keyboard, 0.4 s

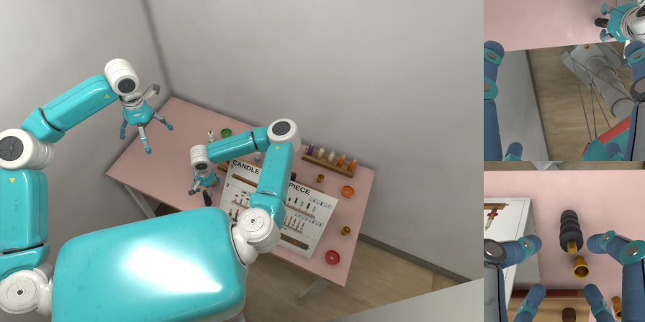R -140 1022 534, 0 100 0, -32 0 95, 58, tips 0 -36 123, 36 0 124, 0 36 123, -35 0 123. L -295 692 553, 0 100 0, 97 0 24, 126, tips 0 73 123, 73 0 123, 0 -73 123, -73 0 123. Base. Camera 1177, 0 84 54, 100 0 0

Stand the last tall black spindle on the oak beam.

R> a10 f32 s2 x16 thumb 0 10 0 index -10 0 0 middle 0 -9 0 ring 8 0 0
